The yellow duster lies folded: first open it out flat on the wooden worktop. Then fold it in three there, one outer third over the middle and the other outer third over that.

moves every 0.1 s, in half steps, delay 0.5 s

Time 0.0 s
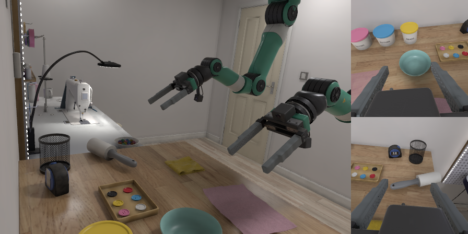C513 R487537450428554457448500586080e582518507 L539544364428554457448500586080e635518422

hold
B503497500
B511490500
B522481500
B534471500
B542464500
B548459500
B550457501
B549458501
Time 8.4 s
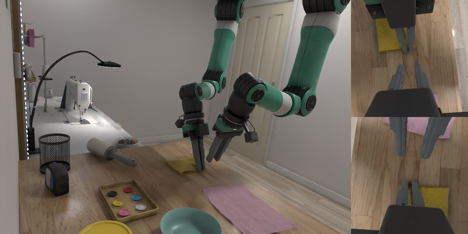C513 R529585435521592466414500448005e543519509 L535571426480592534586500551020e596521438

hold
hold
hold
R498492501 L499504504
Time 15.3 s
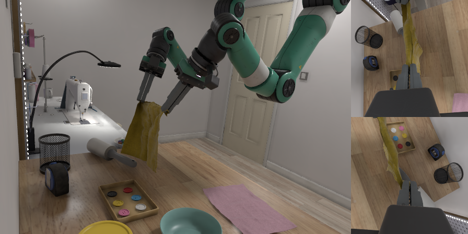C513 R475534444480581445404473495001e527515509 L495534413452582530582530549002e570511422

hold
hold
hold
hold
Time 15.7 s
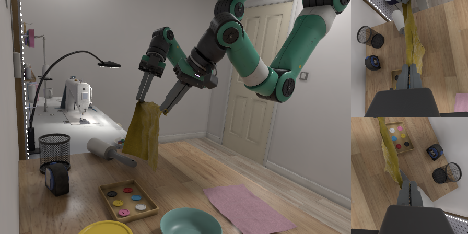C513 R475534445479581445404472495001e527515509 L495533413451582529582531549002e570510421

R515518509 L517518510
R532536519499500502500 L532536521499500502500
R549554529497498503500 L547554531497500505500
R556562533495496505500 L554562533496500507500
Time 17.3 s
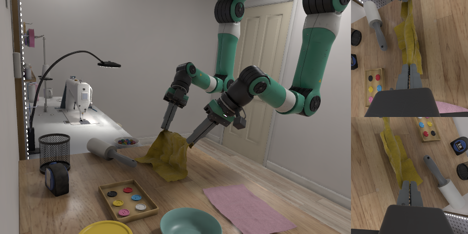C513 R499563459474575440409460490001e562521537 L519563427442579518576545546002e609522446

R549544531495492514500 L551546528487496514500
R542536526497494511500 L541536524488496511500
R527522518 L527522516
hold
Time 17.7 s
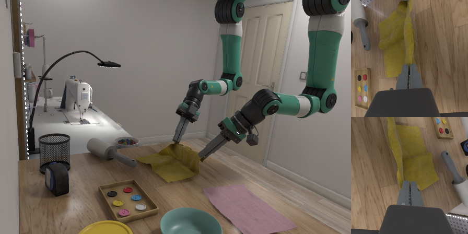C513 R510575465468571437414450487001e571517548 L529575434435575511572555543002e625518453

hold
hold
hold
R500498500501500502510 L502498499498500501510
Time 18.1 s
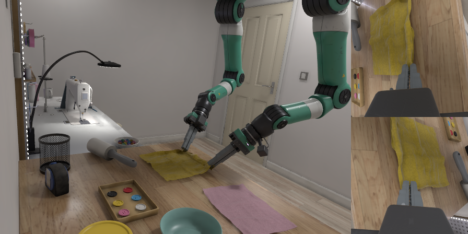C513 R518582470466566434419443485001e573514555 L537582439430571504566563540002e635515453

R502498499499500502515 L502496499500500500514
R502494501 L502494501
R507496504501498498504 L505492503502500499510
R510488506507496494500 L510486506504500493500
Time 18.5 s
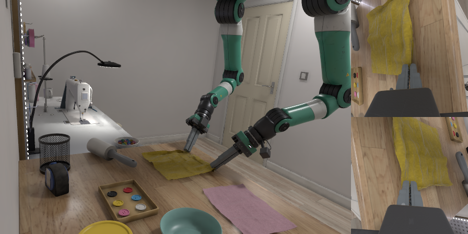C513 R519583471465566433420442485001e573514555 L538583439429570503566564540002e636515452

R510480506513492488504 L512478507509500485504
R509470504521488484500 L507468504512500476500
R507464502526484481509 L505464505517500471509
R499466496529482478500 L494466500520500466500
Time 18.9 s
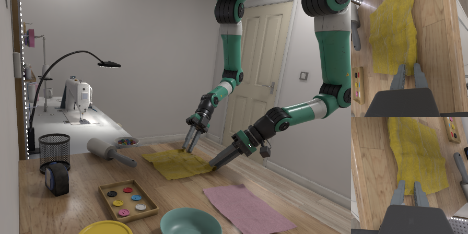C513 R519582471464565433420441485019e573514556 L538582439429570503565565540019e636514452

R486470485529482476512 L480470495520500466512
R469476469528482474500 L455474485520500466500
R453478452528482474516 L434478478520500466516
R433482435528480472500 L411480469522502465500
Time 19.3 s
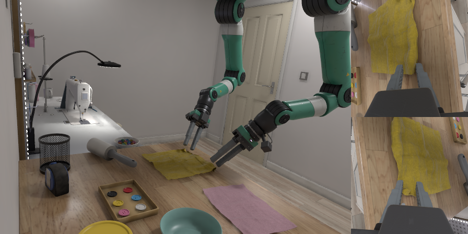C513 R520579472472572437418448477030e575514555 L540579440435576507570557542030e636514453

R426484428525480471500 L400482466522502467500
R440488443519484477500 L423486473516502475500
L455492485509500485500
hold
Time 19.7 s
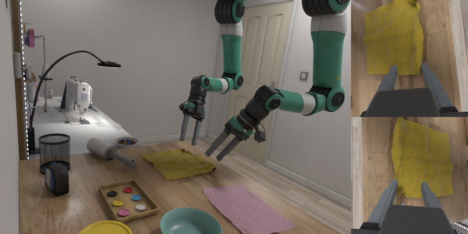C513 R517574468490585448415466460059e566520542 L535574439452586516580535549059e621520449

hold
hold
hold
R476520477505500488504 L463520499507500488504
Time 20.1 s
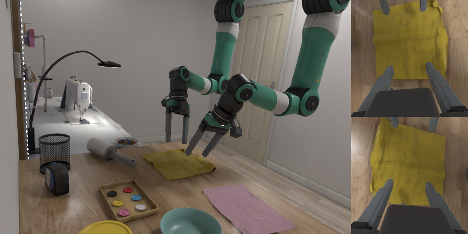C513 R507571458506591458416482450060e547522524 L521571434465590525584518551060e598522441

R454538456513500478506 L429538498513500478506
R441550447516500473500 L412550496516500473500
R451548455513500478500 L427550496513500478500
R476548477 L461548500509500485500
R488544493505500495503 L484544500502500493503
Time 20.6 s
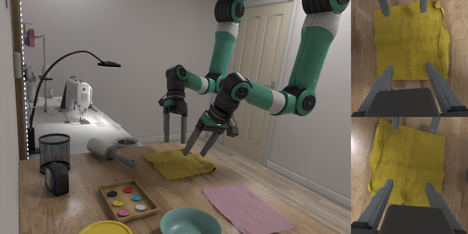C513 R507571458507591459416483449060e547522523 L521571434466591526584517551060e597522440

R494536502 L497536497
R497526505500500500504 L503526495500500500504
R494514510 L504514491
R491506513500500500504 L509506485500500500504
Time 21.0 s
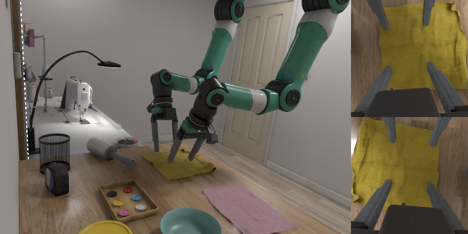C513 R499578451518592465414497448066e533518512 L510578434477592532586503552066e580518434

R489502520500500500500 L511502480
R488502524500500500503 L515502478500500500503
R486502524 L515502478
R489500521 L515500479
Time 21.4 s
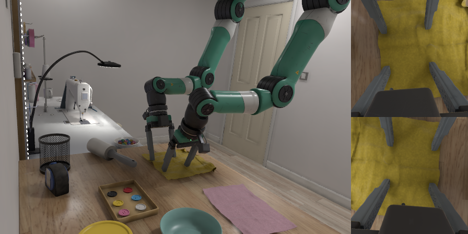C513 R498585450520592466414500448073e529516509 L508585433480592534586500551073e575516432

R490488517 L512488484
R495474514502500499494 L510474489498500501494
R503462510 L510462497
R514460513500500500485 L516460506500500500485
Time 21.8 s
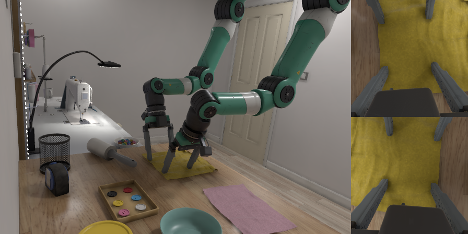C513 R496585453520592466414500448080e529516511 L509585431480592534586500551080e576516431

R532464519 L532462519
R548466527500500500483 L547466529499500498483
R568468538 L564468541
R583470549500500500475 L580472552500500500475
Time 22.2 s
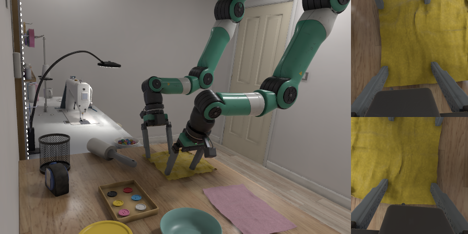C513 R494583456520592466414500448080e529517512 L511583428479592534586500551080e578517431

R598474559 L597476562
R605480562 L604480566
R582486547 L580486552
L545492530
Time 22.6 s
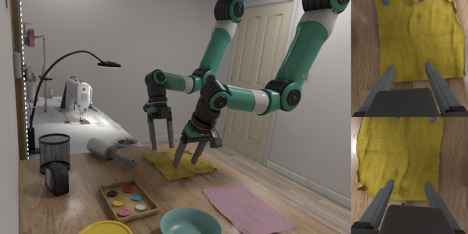C513 R499577459520592466414500449048e536519516 L516577431480592533586500552048e585519435

hold
hold
hold
hold
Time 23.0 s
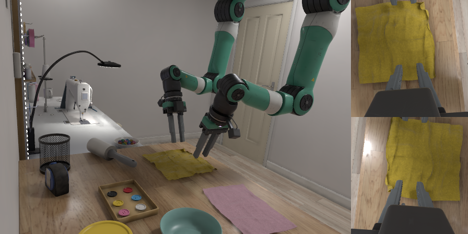C513 R512573467520592466414499449026e547522524 L529573439479592533586501552026e597522440

R500500500
R504508501 L502508501
R513524501 L510522506499502498500
R519536501502502499500 L515536509
